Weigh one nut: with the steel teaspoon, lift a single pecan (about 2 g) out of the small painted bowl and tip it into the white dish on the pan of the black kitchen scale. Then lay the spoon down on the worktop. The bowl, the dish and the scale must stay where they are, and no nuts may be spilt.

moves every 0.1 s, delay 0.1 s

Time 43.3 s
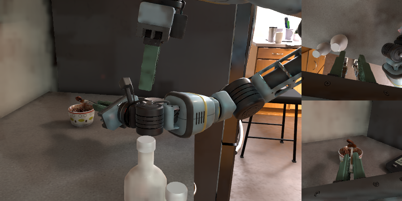C518 R464572447428507569565470570008e571564444 L501533364485599502512500599030e541499296

R501493499504500504500
R500495500503500503500
hold
hold
hold
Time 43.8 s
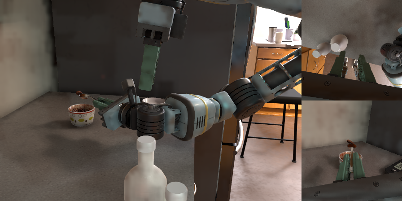C518 R464570447428499569566470569008e571564445 L501533364485599502512500599030e541499296

hold
hold
R502500501
R505500502
R508500504
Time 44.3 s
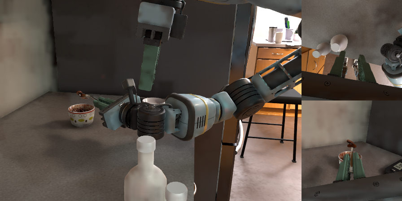C518 R464570447428499569566470568008e571565445 L500534364485599502512500599030e541499296

R510499506
R512499508
R515500509500501500500e512514512
R519500511
R522499512
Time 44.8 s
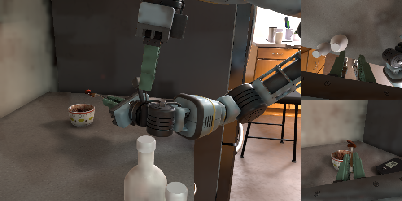C518 R472570451428500570566470568008e576570451 L500534364485599502512500599030e541500296

R523498514501501501500
R524500514
R525500514500501500500
R525499514500501500500
R525499514
